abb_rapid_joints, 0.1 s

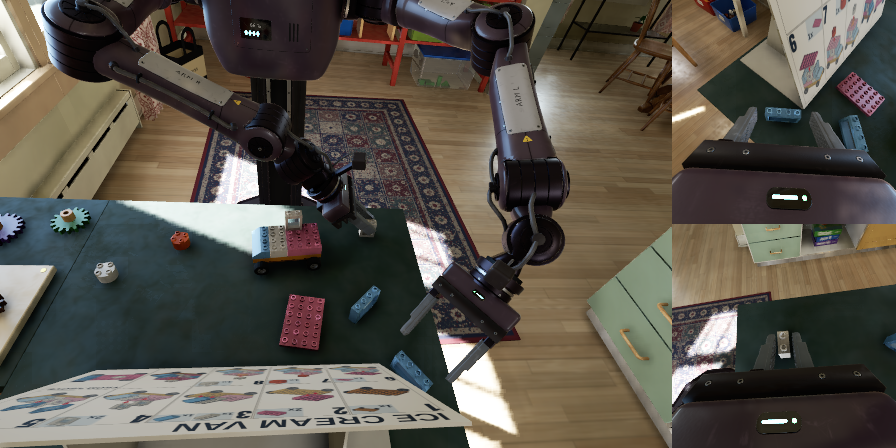R joints 85 9 -109 89 -24 2 -99, 441 212 36, 3 72 -70, 100 -4 0, 23. L joints 93 39 -121 52 -20 40 -102, 733 261 76, 42 -57 -71, -81 -59 1, 76. Torso joints 622. Base. Camera 942 61 553, -69 12 -72, 6 99 10
T_ROB_R: MoveAbsJ [84.8,9.0,-109.3,89.1,-24.3,2.0,-98.9], vmax, fine, tool0;
T_ROB_R: g_MoveTo 23.2;
T_ROB_L: MoveAbsJ [93.0,38.6,-121.4,51.8,-20.0,39.9,-102.2], vmax, fine, tool0;
T_ROB_L: g_MoveTo 76.4;
Set_torso [621.8];
Set_base [0.0,0.0,0.0];

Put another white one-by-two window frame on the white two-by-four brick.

T_ROB_R: g_MoveTo 0.0;
Set_base [0.0,-0.2,0.0];
